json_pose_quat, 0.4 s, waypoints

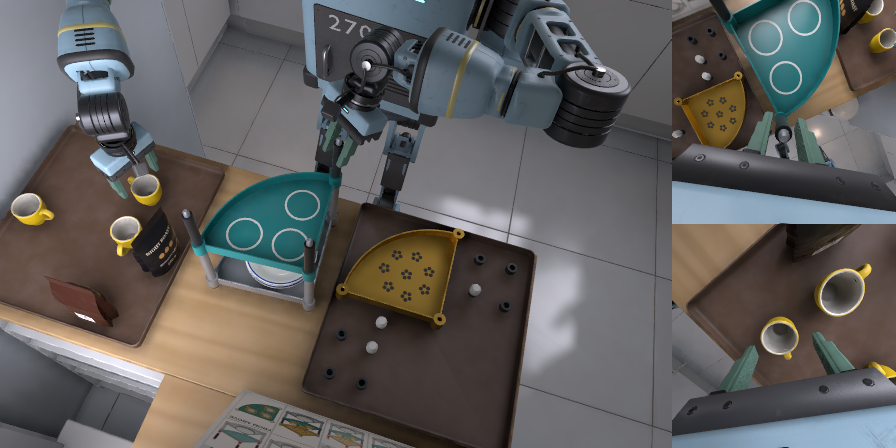R 477 -365 971, 0 0 -100, 96 -27 0, 76. L 365 29 1140, 30 -16 -94, -53 -85 -2, 32. Base. Camera 912 201 1931, -46 -13 -88, -37 93 5
{"right": {"position": [0.477, -0.365, 0.971], "rotation": [0.002, -0.798, -0.603, 0.001], "gripper": 0.076}, "left": {"position": [0.365, 0.029, 1.140], "rotation": [0.038, 0.947, -0.270, 0.167], "gripper": 0.032}, "base": [0.000, 0.000, 0.000]}

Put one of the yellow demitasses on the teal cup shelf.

{"right": {"position": [0.471, -0.367, 0.955], "rotation": [0.002, -0.767, -0.642, 0.001]}, "left": {"position": [0.342, 0.050, 1.190], "rotation": [0.038, 0.947, -0.279, 0.157], "gripper": 0.026}}
